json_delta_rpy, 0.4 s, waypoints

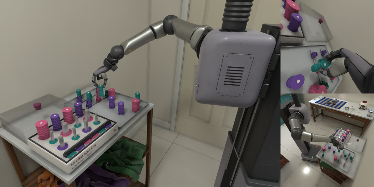R 574 -261 126, 0 0 -100, 99 14 0, 21, tips 13 23 104, 20 56 106, 6 56 105, -8 34 49. Base. Camera 201 563 521, 17 -88 -45, -98 -19 1

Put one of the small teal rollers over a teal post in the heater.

{"arm": {"position": {"x": 12.8, "y": 101.4, "z": 50.7}, "rotation": {"roll": -0.3, "pitch": 0.4, "yaw": 4.0}, "grip": 0.07, "thumb": {"thumb_x": 1.0, "thumb_y": 14.0, "thumb_z": -4.0}, "index": {"index_x": -0.8, "index_y": -6.1, "index_z": -1.4}, "middle": {"middle_x": -0.3, "middle_y": -6.3, "middle_z": -2.1}, "ring": {"ring_x": 0.0, "ring_y": 0.8, "ring_z": -0.8}}, "base": {"forward": -0.1, "left": 0.1, "turn_left": 0.0}}
